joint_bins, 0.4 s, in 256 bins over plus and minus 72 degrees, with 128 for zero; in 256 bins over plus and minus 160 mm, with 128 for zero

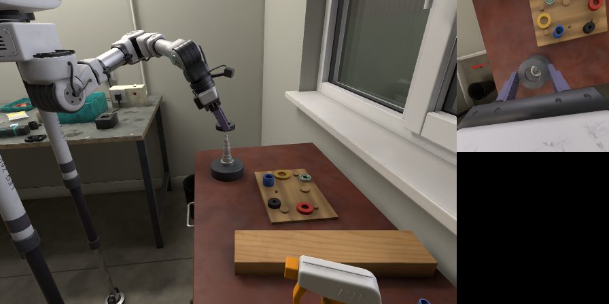R joints -65 105 82 130 97 75 -67, 695 -16 176, 43 -1 -90, -3 -100 0, 59. Torso joints 613. Base. Camera 616 -787 450, 10 90 -43, 99 -13 -3

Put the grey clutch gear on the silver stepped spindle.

129 126 132 129 132 126 126 113 128 128 128 128
